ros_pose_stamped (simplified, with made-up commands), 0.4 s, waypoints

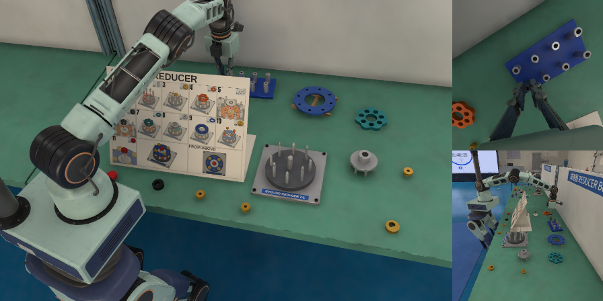R 701 1 50, 0 0 -100, 0 -100 0, 15. Base. Camera -341 -643 1024, 57 37 -74, 47 -88 -8
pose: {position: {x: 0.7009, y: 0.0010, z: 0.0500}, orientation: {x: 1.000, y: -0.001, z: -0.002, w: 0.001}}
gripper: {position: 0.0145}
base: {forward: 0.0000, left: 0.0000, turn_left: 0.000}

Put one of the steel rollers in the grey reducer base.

pose: {position: {x: 0.7001, y: -0.0009, z: 0.0689}, orientation: {x: 1.000, y: -0.001, z: -0.002, w: 0.001}}
gripper: {position: 0.0000}
